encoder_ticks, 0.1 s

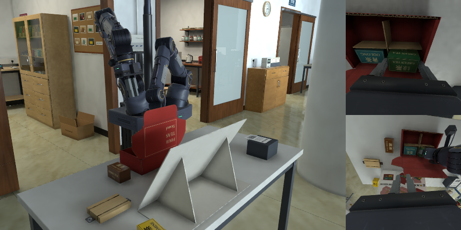R joints 17 -10 -11 108 -11 61 -37, 337 -410 343, 25 5 -97, -17 98 0, 16. L joints -71 74 -15 79 -10 39 69, 340 -250 89, 24 -1 -97, 5 100 0, 83. Torso joints 581. Base. Camera 1168 -1071 538, -66 71 -26, 73 68 1
2243,1937,1925,3276,1924,2740,1626,16,1239,2892,1877,2951,1935,2490,2830,83,581,0,0,2048

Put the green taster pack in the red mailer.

2243,1937,1925,3276,1924,2740,1626,16,1243,2905,1884,2935,1930,2488,2816,77,581,0,0,2048
